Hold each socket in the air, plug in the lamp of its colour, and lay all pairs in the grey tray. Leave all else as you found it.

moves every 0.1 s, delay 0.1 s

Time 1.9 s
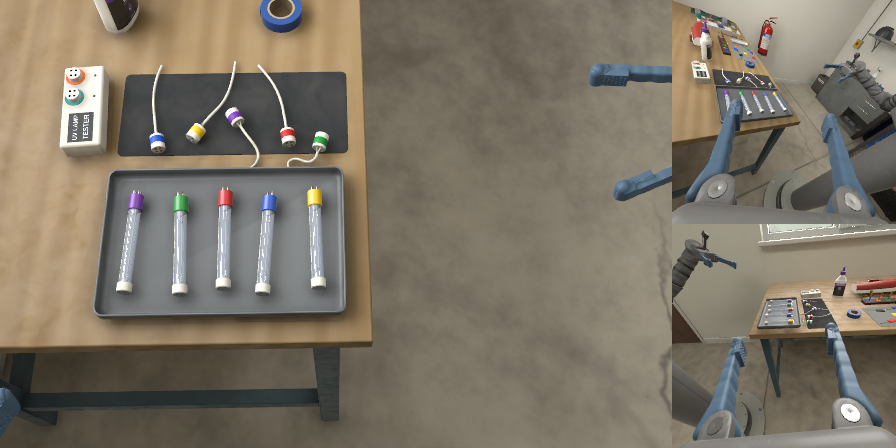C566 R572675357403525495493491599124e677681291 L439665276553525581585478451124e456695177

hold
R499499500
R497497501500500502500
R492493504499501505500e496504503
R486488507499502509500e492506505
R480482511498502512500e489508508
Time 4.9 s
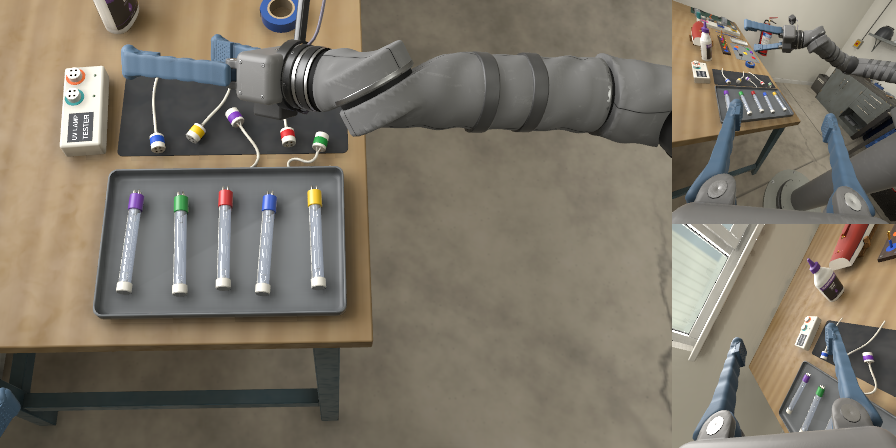C566 R453670378418539541557559558124e591657351 L439665276553525581584478451124e456695177

R516534500507505466500e471449504
R522526506508505469500e474454501
R525518509508505472500e477459499
R525512512507505476500e481465498
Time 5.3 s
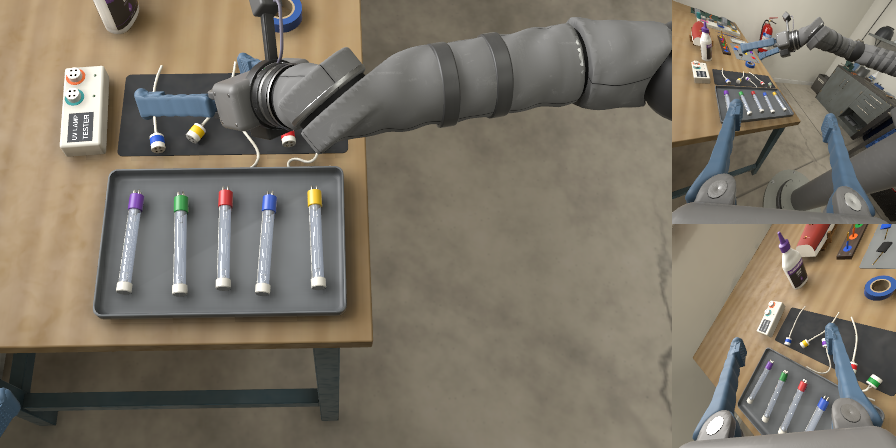C566 R457681378437561549575532557124e581640353 L439665276553525581585478451124e456695177

R523507512507505480500e484470497
R519503510506504484500e487477497
R515501508504503488500e491483497
R510500505502502493500
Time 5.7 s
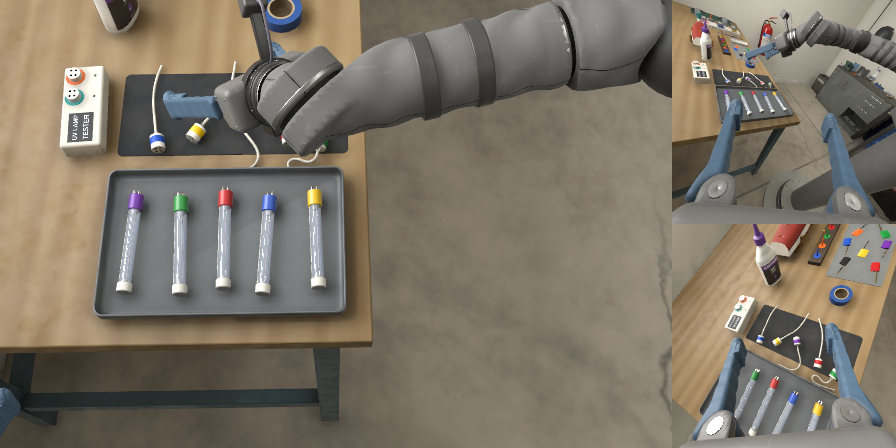C566 R466685382458570558584505554124e576629352 L439665276553525581585478451124e456695177

R505500503501502496500
hold
hold
R500500500500500500500
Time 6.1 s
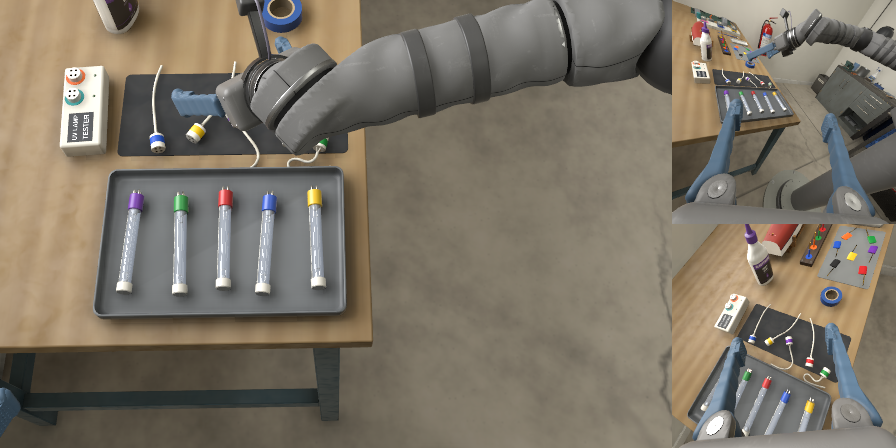C566 R468684383463571560585500553124e574627352 L439665276553525581585478451124e456695177

hold
R500501500500500500460 L500501503500500500460
R499507501500500500460 L498507516497498502460
R498516503500500500460 L496515533494495505460
R497527505 L494522549490492507500
R496535506500500500460 L493526558489490508500e479500526
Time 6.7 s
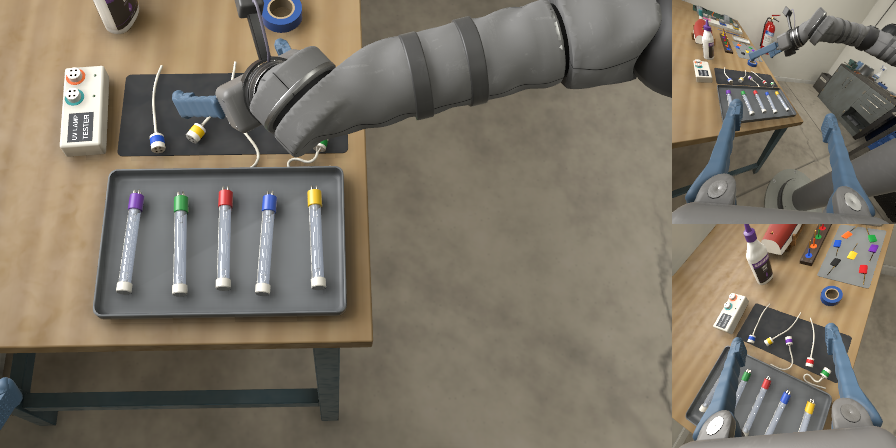C566 R467686383463571560585500553117e574628351 L439667281551529581586478453124e454695179

R495541507500500501460 L492529562488490509460e477499531
R494544508500501501460 L492530563489490509460
R495541509500501500460 L492530562488489509460
R496533508500500500461 L492531562488489509460
